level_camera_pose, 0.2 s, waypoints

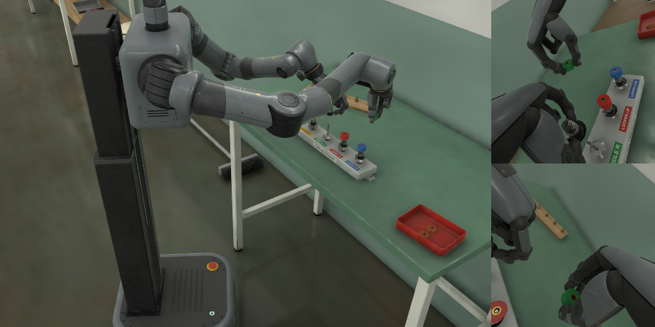R 395 788 1359, 0 100 0, 44 0 90, 19, tips 17 26 124, 25 62 125, 6 62 124, -14 43 56. L 269 817 1422, 0 100 -8, -99 1 12, 14, tips 17 -24 108, 26 -66 109, 6 -44 65, -13 -41 58. Base. Camera 946, -1 58 81, 100 1 0
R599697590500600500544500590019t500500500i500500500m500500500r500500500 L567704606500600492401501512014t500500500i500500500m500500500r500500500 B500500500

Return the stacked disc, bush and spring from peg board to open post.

R599697590500600500544500590005t502513497i499490497m500497499 L567707606501600492401502512000t501499499i500505498
